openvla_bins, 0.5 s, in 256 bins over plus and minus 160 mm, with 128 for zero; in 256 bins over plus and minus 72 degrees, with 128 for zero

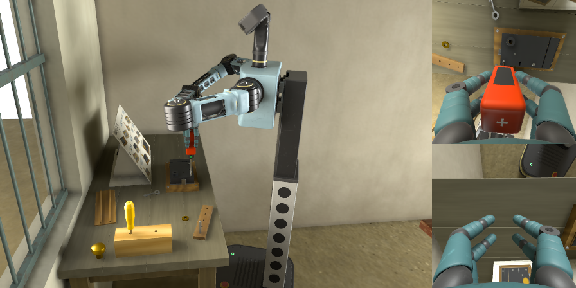R -155 -62 1944, -3 91 41, 13 41 -90, 28, tips 19 -22 131, 19 22 131, -19 22 131, -19 -22 131. L -111 -7 1521, -3 92 39, -20 -39 90, 34, tips 19 24 130, 19 -25 131, -19 -27 131, -19 23 130. Base. Camera 830, 2 -92 -40

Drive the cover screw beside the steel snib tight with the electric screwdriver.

128 128 128 128 128 128 65 128 128 128 128 128 128 128 128 128 128 128 128 128 129 128 128 128 128 43 128 128 128 128 128 128 128 128 128 128 128 128 128 128 128
